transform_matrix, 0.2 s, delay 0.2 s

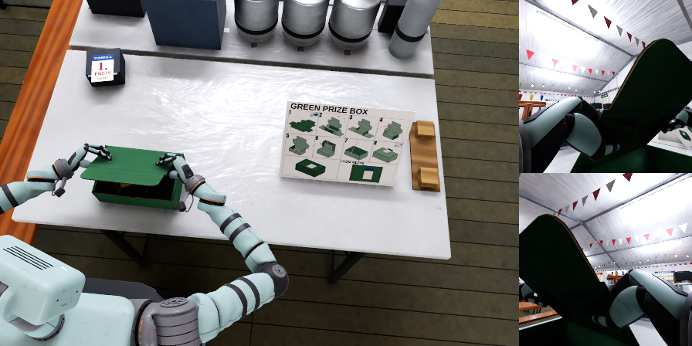R 532 -78 927, 22 90 -38, 76 9 64, 3, tips 12 23 105, 17 37 104, 3 39 105. L 536 76 928, 17 -90 -39, -75 14 -65, 4, tips 11 -21 104, 17 -37 103, 3 -38 104. Base. Camera 8 -403 2111, 40 2 -91, 9 -100 2
right matrix: -0.608 0.763 0.218 0.532 0.432 0.087 0.898 -0.078 0.666 0.640 -0.383 0.927; gripper: 0.003; thumb: 0.012 0.023 0.105; index: 0.017 0.037 0.104; middle: 0.003 0.039 0.105
left matrix: -0.639 -0.751 0.167 0.536 -0.403 0.142 -0.904 0.076 0.655 -0.645 -0.394 0.928; gripper: 0.004; thumb: 0.011 -0.021 0.104; index: 0.017 -0.037 0.103; middle: 0.003 -0.038 0.104
base: 0.000 0.000 0.000

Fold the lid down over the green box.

right matrix: -0.606 0.766 0.215 0.533 0.432 0.090 0.897 -0.079 0.668 0.637 -0.385 0.927; gripper: 0.000; thumb: 0.016 0.052 0.093; index: 0.016 0.025 0.097; middle: 0.005 0.028 0.099
left matrix: -0.690 -0.721 0.061 0.532 -0.390 0.300 -0.871 0.097 0.610 -0.625 -0.488 0.918; gripper: 0.008; thumb: 0.012 -0.019 0.104; index: 0.018 -0.042 0.105; middle: 0.003 -0.041 0.105
